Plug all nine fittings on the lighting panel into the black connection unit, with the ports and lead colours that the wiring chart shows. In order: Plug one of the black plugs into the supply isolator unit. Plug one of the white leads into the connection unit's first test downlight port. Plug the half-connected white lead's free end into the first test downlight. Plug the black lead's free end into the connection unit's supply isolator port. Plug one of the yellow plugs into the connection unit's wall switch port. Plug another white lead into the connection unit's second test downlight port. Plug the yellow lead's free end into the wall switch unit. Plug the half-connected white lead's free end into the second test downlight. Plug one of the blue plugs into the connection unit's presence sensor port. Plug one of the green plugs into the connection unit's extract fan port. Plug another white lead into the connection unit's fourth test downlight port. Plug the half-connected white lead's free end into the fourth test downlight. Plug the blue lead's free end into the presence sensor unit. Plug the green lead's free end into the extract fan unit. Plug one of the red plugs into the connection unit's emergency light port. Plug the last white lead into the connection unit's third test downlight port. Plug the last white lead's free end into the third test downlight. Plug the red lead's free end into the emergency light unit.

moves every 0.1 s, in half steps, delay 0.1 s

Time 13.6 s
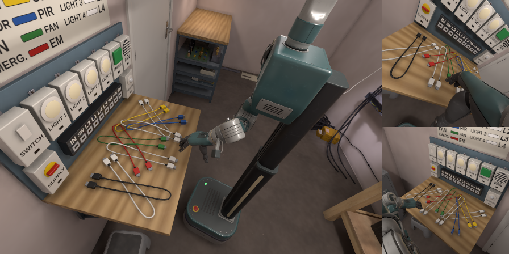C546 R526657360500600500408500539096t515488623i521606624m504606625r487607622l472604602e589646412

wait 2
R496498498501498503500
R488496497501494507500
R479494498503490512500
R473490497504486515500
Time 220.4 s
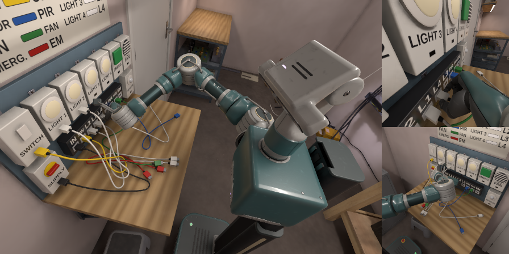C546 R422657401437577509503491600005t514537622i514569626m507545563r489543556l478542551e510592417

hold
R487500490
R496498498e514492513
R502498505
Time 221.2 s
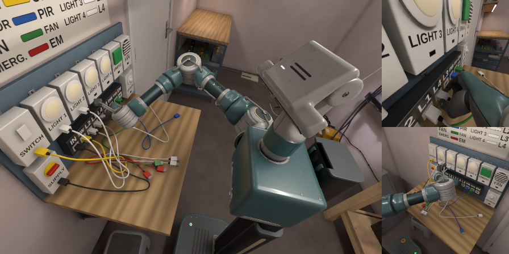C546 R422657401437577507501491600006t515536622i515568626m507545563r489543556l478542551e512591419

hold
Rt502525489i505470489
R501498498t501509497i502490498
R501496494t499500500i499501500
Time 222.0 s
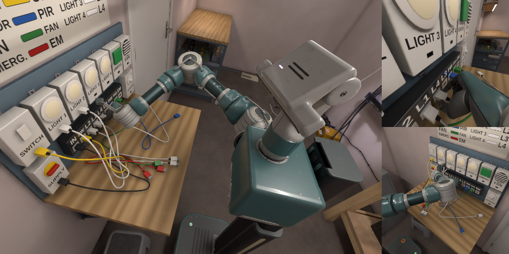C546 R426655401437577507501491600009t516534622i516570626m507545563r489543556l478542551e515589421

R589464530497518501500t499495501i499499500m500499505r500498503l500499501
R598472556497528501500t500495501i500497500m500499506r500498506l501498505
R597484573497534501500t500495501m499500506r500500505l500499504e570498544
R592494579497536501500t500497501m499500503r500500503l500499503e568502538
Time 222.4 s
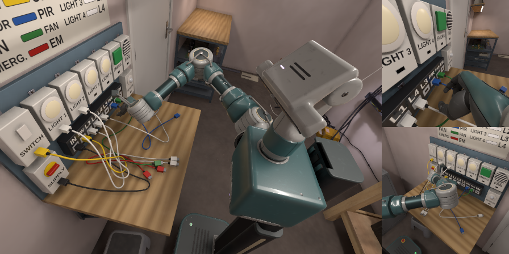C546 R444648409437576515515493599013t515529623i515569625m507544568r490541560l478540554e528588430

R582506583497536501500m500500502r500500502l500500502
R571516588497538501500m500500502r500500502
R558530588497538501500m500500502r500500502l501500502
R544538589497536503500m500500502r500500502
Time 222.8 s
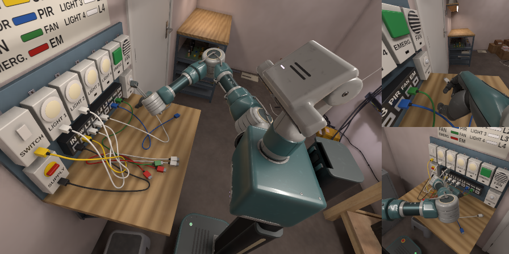C546 R460650427442576529540496591015t515527624i515568625m506544570r490541563l478540556e541591436

R529546584497532503500m500500502r500500502l500500502
R518550580499530502500m500500502l500500502
R509556576499530502500m500500502r500499501
R502558571499528502500e481514494
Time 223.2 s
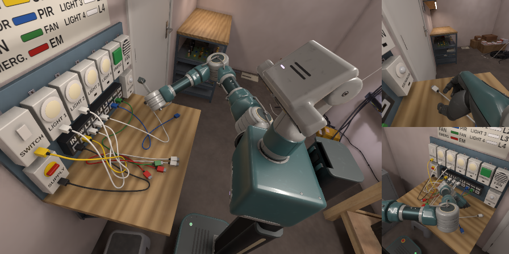C546 R466660445449576540560498580014t515527624i515568625m506544573r490541565l478539559e543596437

R495558566499524502500r500499501
R492552560499520502500m500500501
R493542547499516502500
R495528531499512502500
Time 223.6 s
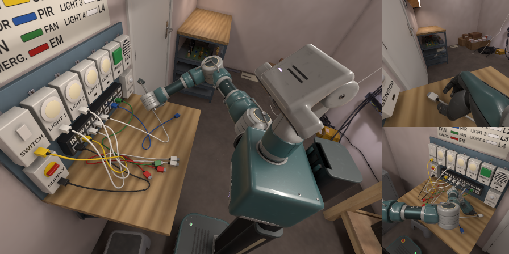C546 R465672459455576548572500569014t515527624i515568625m506544574r490540566l478539559e537599435

R499514513
hold
R503498497
hold
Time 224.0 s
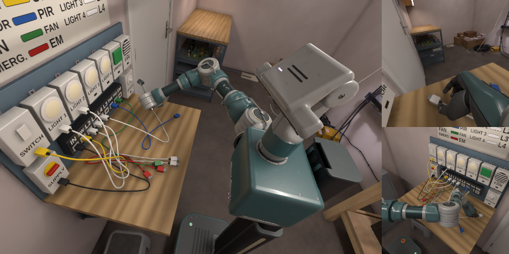C546 R464675462457576549575500566014t515527624i515568625m506544574r490540566l478539559e536600435

R500500500
R496506505
R492514509
R486524518
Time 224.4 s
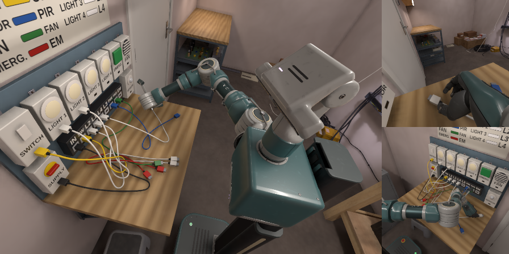C546 R464676463457576549575500566014t515527624i515568625m506544574r490540566l478539559e535601434

R484532521
R489532515
R495524507
R500512500
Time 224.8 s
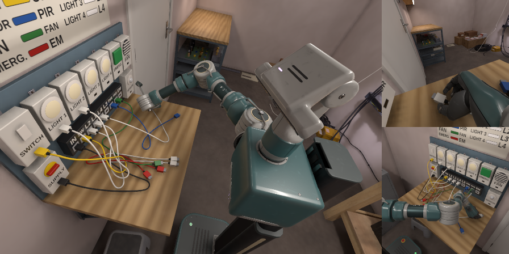C546 R461683467457576549575500566014t515527624i515568625m506544574r490540566l478539559e531604433

hold
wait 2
Rt500504500i500496500
hold
Rt500504500i500496500
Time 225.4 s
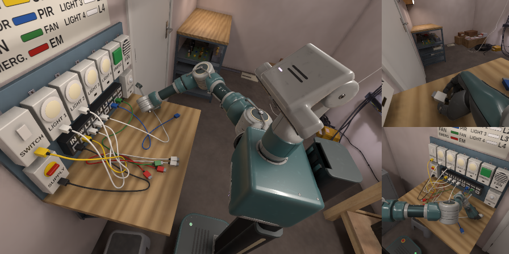C546 R461684467457575549575500566012t515528624i515566625m506544574r490540566l478539559e531605433

Rt500501500i500499500
Rt501514496i502486496m500500498r500500499l501500499
Rt503527490i505473489m500500497r500500497l501500497
Rt504536483i506465482m500500497
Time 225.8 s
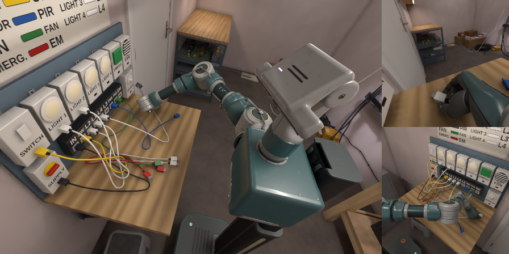C546 R461684467457576549575500566008t515531624i520563626m506544572r490540565l479540558e531605433

Rt505534484m500500497r500500497
R501488498t510532485m500500497r500500497l501500498
R503478497t514531486m500500497l501501498
R505452493501498498500t515533484m500500497r500500497l500501498
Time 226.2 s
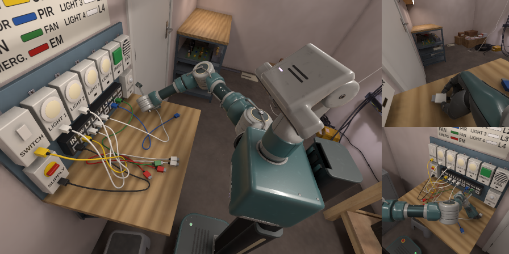C546 R461682467457576549575500566006t510532623i518562625m507544569r490540561l479540555e532604433

R512424483501496498500i504468484m500500497r500501497l500500498
R522404468500492500500
R535396450500486500500t507535483m500500497r500501497l500501498
R539396436500480500500t503534483i506468484m500500497l500501498
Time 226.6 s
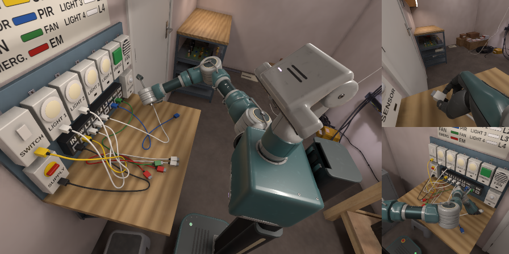C546 R465664461454576546571500571007t521532624i515563625m507544566r490541558l479540553e542597437

R534396427500478500500e561472516
R520398424502478501500t499533484m500501498r500501499l500501499e544472508
R506398420502476501500e525474502
R493402416500474500500e508474497
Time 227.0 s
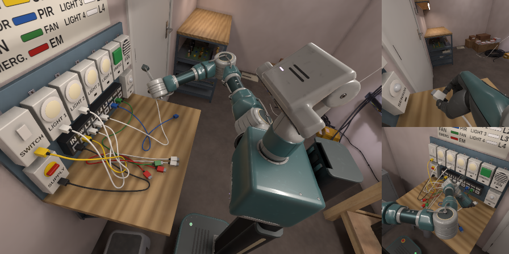C546 R469643446447576538558500581007t520532624i515563625m507545563r490542556l478542551e552591439

R480402415500474500500r500502499
R468416418501472498500
R456432431501468498500
R439458450500462500500t499533484
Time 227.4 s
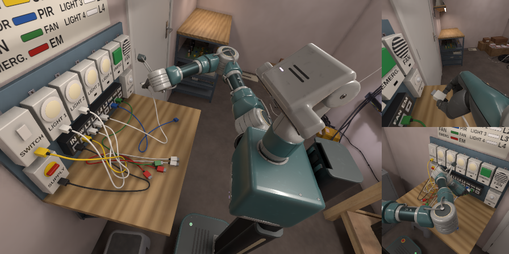C546 R462626430441576527540499591007t520532624i515563625m507545562r490543556l478542551e548585437

R423484471499456502500
R411504485499456502500
R402508495500462500500e474496491
R413506499500472500500e465490485
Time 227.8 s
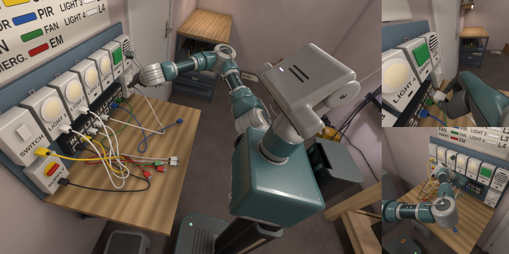C546 R444625425436576508513500599008t517532624i515563625m507545562r490543556l478542551e544584435

R438500502e471492487
R466500503499496502500
hold
hold
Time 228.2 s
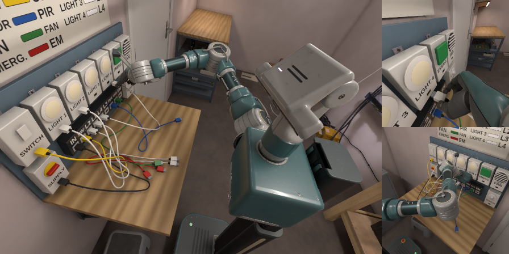C546 R435625426435576504506501600008t516532624i515563625m507545562r490543556l478542551e539582433

hold
hold
R499498497501500498500t501530487i506470486
R498498499500498496500t501527489i505472488
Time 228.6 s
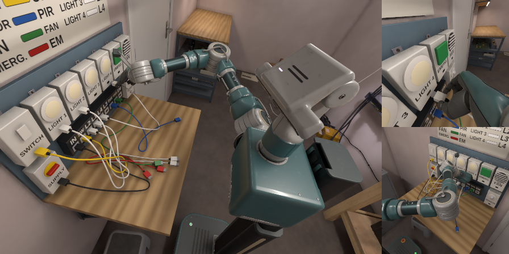C546 R435625426435576504506500600008t516532624i515563625m507545562r490543556l478542551e539582433

R496498500500498491500t501526490i505474489
R494496499498500490500t502524490i504475489
R494496498498500490500t504524491i504476490
R496498498499500493500t505523492i501477490
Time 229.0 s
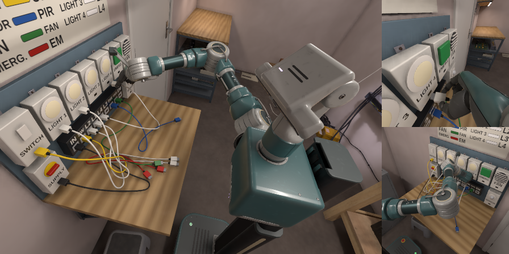C546 R433625426440580502506502600004t509534622i527560625m507545562r490543556l478542551e537581432

R500498500500500496500t510520493
Rt512521493i497479491
hold
Rt509523492i501480492
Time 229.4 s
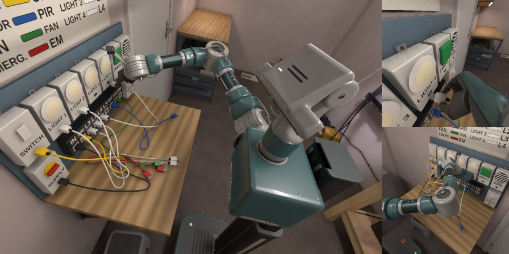C546 R433625427442581502506502600008t515530624i515562625m507545562r490543556l478542551e536581432

hold
hold
Rt502523492
hold
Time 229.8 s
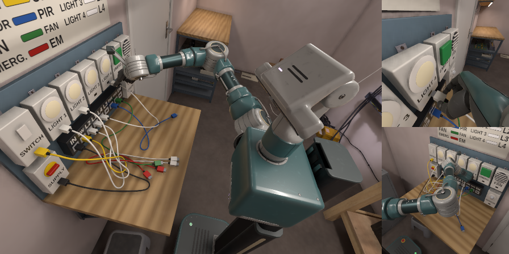C546 R433625427442581502506502600009t518531624i515563625m507545562r490543556l478542551e536581432

hold
R499498497504498495500t501523492
R497498497507496490500
R495498496509496489500
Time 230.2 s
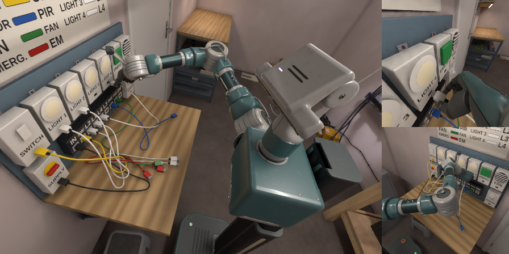C546 R433626427445583503504499600009t517530624i515563625m507545562r490543556l478542551e535580431

R495498496508496491500
R497498497
hold
R500498500
